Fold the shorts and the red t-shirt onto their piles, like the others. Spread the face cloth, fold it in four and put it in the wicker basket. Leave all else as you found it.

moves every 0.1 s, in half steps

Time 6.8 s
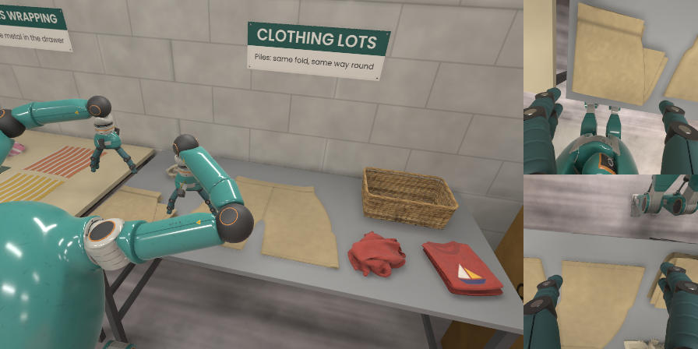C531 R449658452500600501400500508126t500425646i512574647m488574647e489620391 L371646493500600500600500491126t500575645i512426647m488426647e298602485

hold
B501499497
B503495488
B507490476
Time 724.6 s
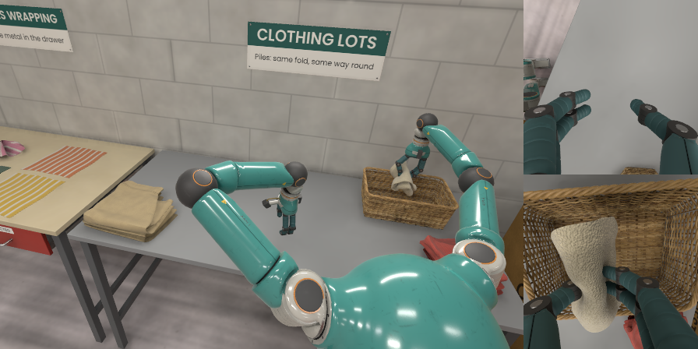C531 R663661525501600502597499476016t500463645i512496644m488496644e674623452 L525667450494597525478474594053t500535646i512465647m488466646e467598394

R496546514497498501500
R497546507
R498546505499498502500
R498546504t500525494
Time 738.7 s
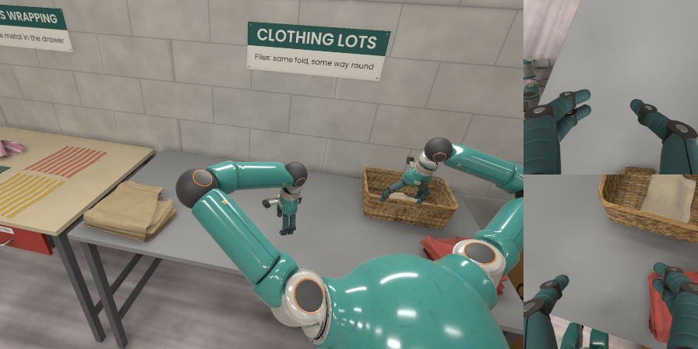C531 R628649465492595530599505511114t500434645i512565647m488565646e700616428 L525667450494597525478474594053t500535646i512465647m488466646e467598394

hold
hold
hold
hold
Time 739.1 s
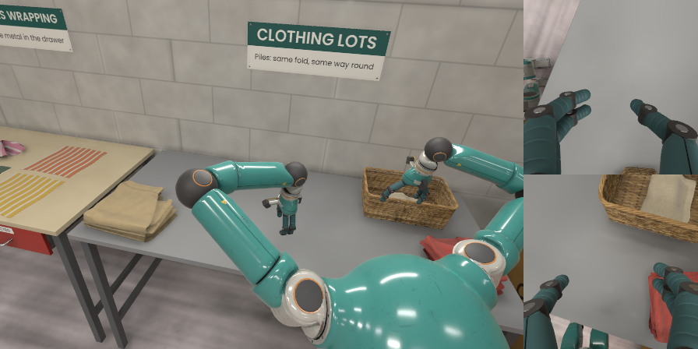C531 R628649465492595530599505511114t500434645i512565647m488565646e700616428 L525667450494597525478474594053t500535646i512465647m488466646e467598394

done
